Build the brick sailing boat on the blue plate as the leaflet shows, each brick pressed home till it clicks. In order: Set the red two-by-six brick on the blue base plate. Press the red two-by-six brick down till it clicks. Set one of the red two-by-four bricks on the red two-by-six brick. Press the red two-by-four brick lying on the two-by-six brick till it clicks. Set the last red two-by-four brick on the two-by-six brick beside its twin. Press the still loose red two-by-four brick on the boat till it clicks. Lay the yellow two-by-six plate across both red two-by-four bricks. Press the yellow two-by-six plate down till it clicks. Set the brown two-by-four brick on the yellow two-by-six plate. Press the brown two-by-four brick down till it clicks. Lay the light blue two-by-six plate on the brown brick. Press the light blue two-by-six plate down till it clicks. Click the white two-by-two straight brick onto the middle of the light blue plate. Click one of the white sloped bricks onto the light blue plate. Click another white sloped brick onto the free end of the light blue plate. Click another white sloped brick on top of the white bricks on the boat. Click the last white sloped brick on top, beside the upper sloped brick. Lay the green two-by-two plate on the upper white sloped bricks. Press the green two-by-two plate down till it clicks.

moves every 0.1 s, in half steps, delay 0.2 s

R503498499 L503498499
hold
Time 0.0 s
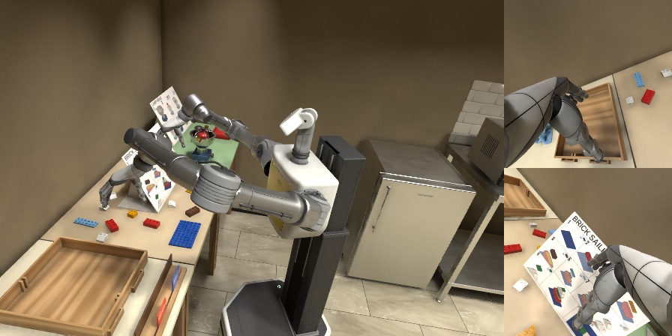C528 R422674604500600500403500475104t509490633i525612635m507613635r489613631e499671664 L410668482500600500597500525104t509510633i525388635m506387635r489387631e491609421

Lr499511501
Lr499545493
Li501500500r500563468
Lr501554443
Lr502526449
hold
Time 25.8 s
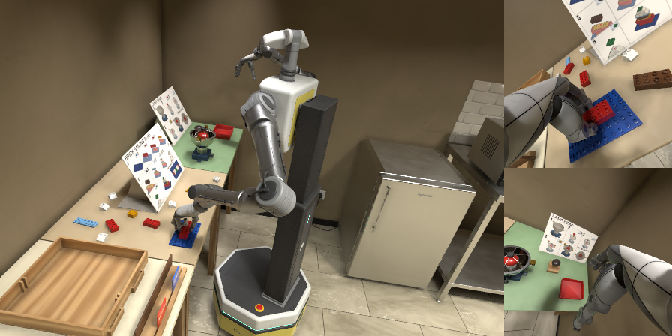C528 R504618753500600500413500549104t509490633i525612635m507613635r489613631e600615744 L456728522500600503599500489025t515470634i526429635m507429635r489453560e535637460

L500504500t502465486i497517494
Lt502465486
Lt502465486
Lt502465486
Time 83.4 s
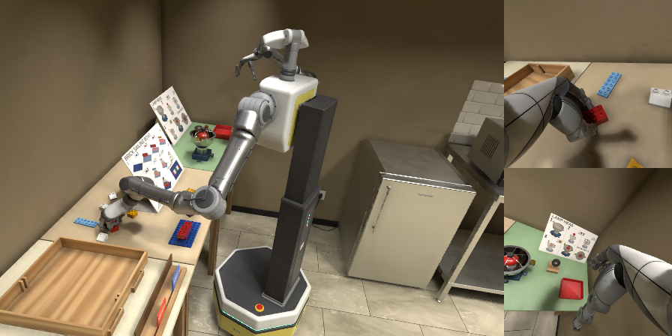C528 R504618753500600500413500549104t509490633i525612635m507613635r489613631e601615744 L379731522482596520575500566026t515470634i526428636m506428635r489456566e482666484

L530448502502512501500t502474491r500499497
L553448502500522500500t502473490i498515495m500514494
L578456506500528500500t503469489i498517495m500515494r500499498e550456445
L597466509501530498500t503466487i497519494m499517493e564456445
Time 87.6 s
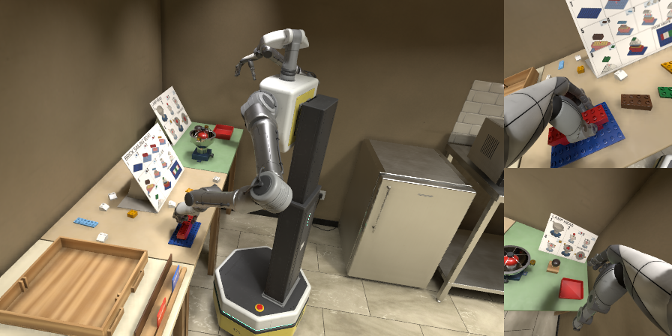C528 R504618753500600500413500549104t509490633i525612635m507613635r489613631e600615744 L456724530504596528599500489026t515471634i526429635m507429635r488453560e530632457

Lt502470489i498515495m499514494
Lt502472491i498514496m499513495
Lt501477493i499511497m499511496
L501500498t500492498i500504499m500504499
Lt500501500i500499500m500499500
hold
L503498499i499499500m500499500
Lt500500499i500499500m500499500
L502494501500502500500t500502500i500497500m500497500
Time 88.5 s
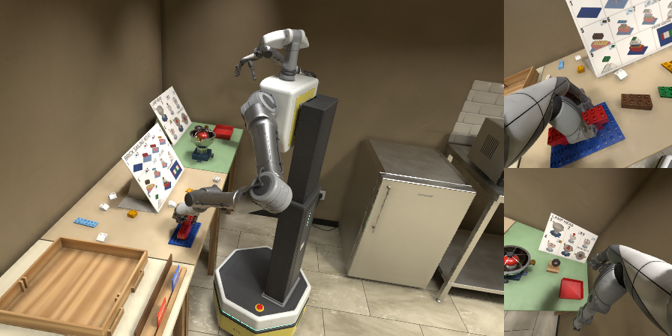C528 R504618753500600500413500549104t509490633i525612635m507613635r489613631e600615744 L456724530504596528599499489029t515473634i526428636m507427635r488453560e530632457

L501482503486502502500t499506500i500493500m500493500r500502503
L502470505471500503500i500494500m500494500r500501505e537540521
L503472508462500505500t499503500m500497500r500501506e554570539
L504482509462500505500r501501506e545576543
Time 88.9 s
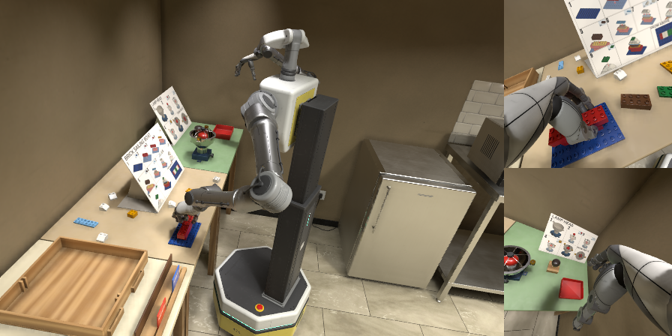C528 R504618753500600500413500549104t509490633i525612635m507613635r489613631e600615744 L456722530503598522599499488038t514476634i526422636m507422635r488454562e533635459

L504490504476500503500r501501505
L502496501490500502500r501502504
L499500497497500501500r500501503
hold
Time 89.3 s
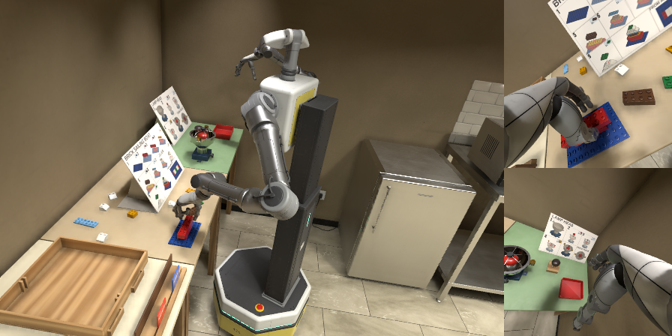C528 R504618754500600500413500549104t509490633i525612635m507613635r489613631e600615744 L456719531500600501599500488041t514478634i526420636m507421635r489455569e538644465

hold
Lt500499500i500503500m500502500
L502498501497500501500t501495500i500506500m500505500
Lt501492500i500509500m500508500
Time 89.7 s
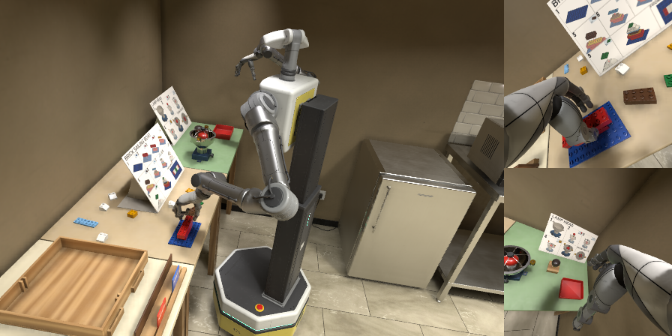C528 R504618753500600500413500549104t509490633i525612635m507613635r489613631e600615744 L456719531500600501599500488041t514478634i526420636m507421635r489456571e539645465

Lt502490501i500510500m500510500
Lt502490501i500511500m500511500
Lt502490500i500506500m500505500
Lt501496500i500506500m500505500
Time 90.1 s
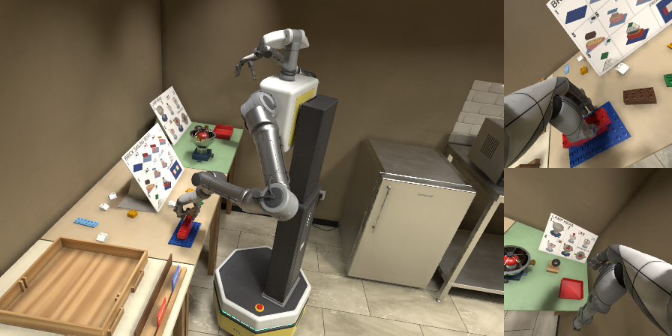C528 R504618753500600500413500549104t509490633i525612635m507613635r489613631e600615744 L456719531500600499599500488020t515468635i526432636m507432636r489456571e539645465

Lt501496500m500504500
Lt500493498i499505499m499505499r500500499
L501500498t500499500i500501500m500501500r500500501
L501506498t500499500m500501500
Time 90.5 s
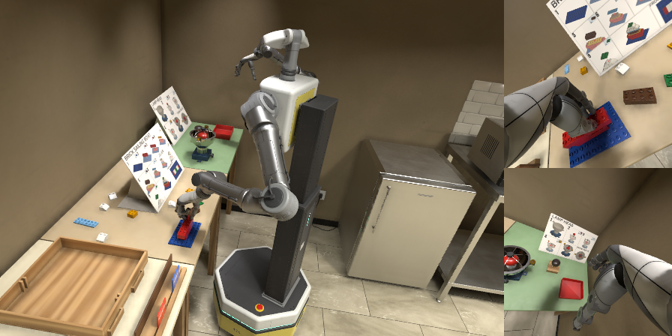C528 R504618753500600500413500549104t509490633i525612635m507613635r489613631e600615744 L456719531500600499599500488009t516462635i526438636m507437636r489456571e539645465

L501512498t500502501i500499500r500500501
L502516496
L504524497
L504528496i500499500m500499501
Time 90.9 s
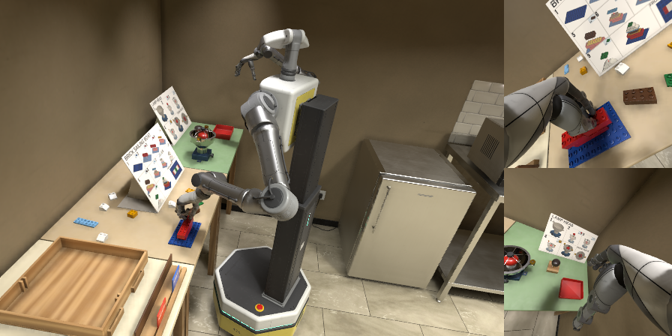C528 R504618754500600500413500549104t509490633i525612635m507613635r489613631e600615744 L456720531499600499599501488005t517461634i525439635m507439635r489456572e539646466

L506534496
L505534494m500496502
L505534494500498496500t500498499i502495502m500494503
Li502495503
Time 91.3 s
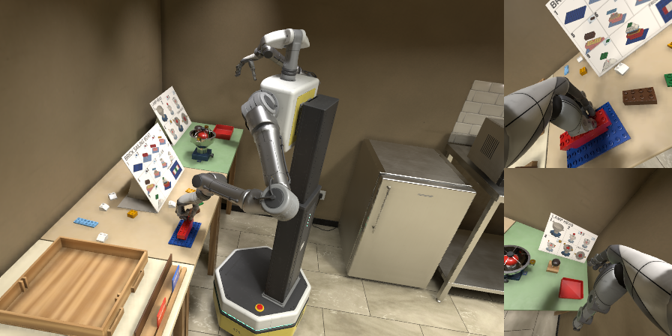C528 R504618754500600500413500549104t509490633i525612635m507613635r489613631e600615744 L456720532498600500599502488004t516462635i524442633m507442633r489456572e539647466

L505530494i502494503m500493504
L505520494t500497499i502492503m500494503
L507508495t501493498i501496501m500498501r500500498
L504502496t501489497i500499500m500501500r500500497
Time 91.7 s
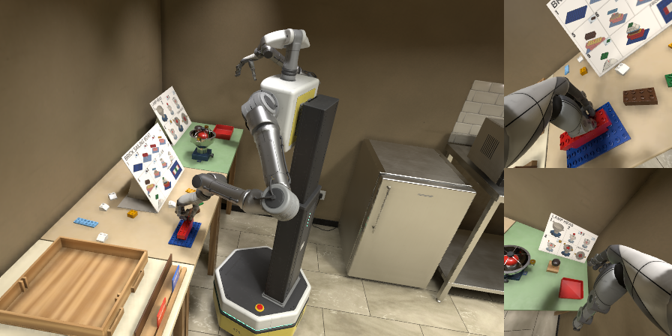C528 R504618754500600500413500549104t509490633i525612635m507613635r489613631e600615744 L456720531498600500599502488004t516462634i525442634m506442634r489456572e539647466

L502498496t501489497i500501500m500504499r500500497
L501490498t501488496i499503499m500505498r500500497
L501480498t500495499i500501500m500502500r500500497
L501466498t498509503i500499501m500495502r500500503
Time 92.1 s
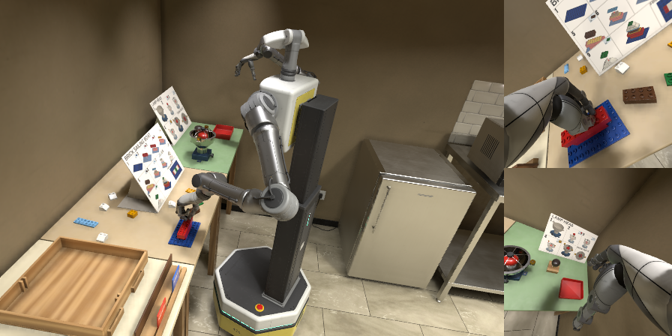C528 R504618753500600500413500549104t509490633i525612635m507613635r489613631e600615744 L456719531500600500599500489000t518452632i525440634m506443633r489456568e539646465

L501462498
L501474498e500492496
hold
Lt500501500
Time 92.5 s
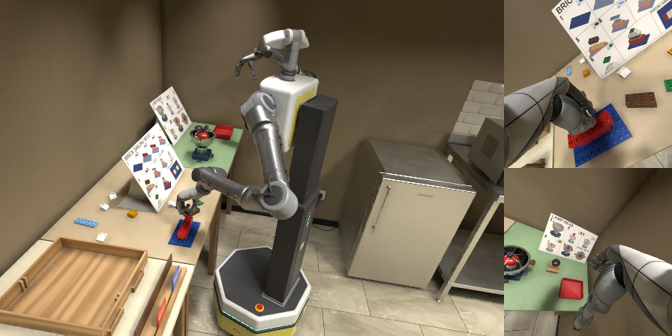C528 R504618754500600500413500549104t509490633i525612635m507613635r489613631e600615744 L456713531500600500599500489005t517460634i525439635m506438635r489456571e538643463

hold
L501520498
L498548499
L498554499
